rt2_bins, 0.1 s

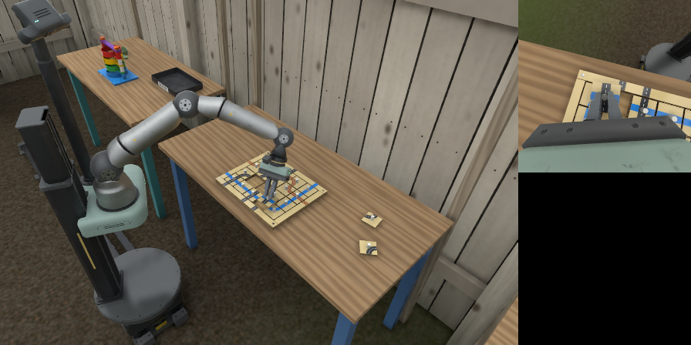R 599 -221 865, -35 -35 -87, -70 71 0, 10. Base. Camera 285 -1169 1809, 22 74 -64, 96 -28 0

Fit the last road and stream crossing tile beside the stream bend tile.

0 126 135 123 128 129 121 254 128 128 128
